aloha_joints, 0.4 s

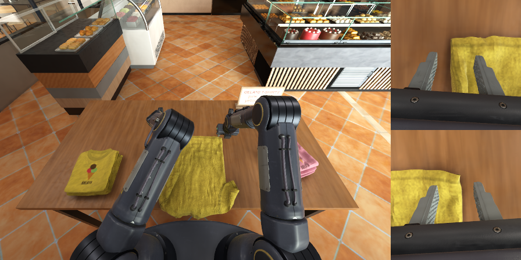R joints -13 59 -19 81 -6 18 9, 641 -164 876, 39 5 -92, -3 -100 -7, 45. L joints -33 77 -61 79 -107 -37 134, 649 166 876, 39 -5 -92, -3 -100 4, 48. Torso joints 581. Base. Head 0 49. Camera 53 -1 1592, 66 0 -75, 0 -100 0
[-0.575, 1.340, -1.062, 1.378, -1.873, -0.644, 2.346, 0.43, -0.219, 1.037, -0.327, 1.420, -0.097, 0.318, 0.156, 0.41, 0.581, 0.000, 0.000, 0.000, 0.000, 0.850]

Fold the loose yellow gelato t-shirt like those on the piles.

[-0.566, 1.393, -1.065, 1.315, -1.862, -0.629, 2.431, 0.43, -0.223, 1.089, -0.330, 1.366, -0.105, 0.310, 0.153, 0.41, 0.581, 0.000, 0.000, 0.000, 0.002, 0.850]
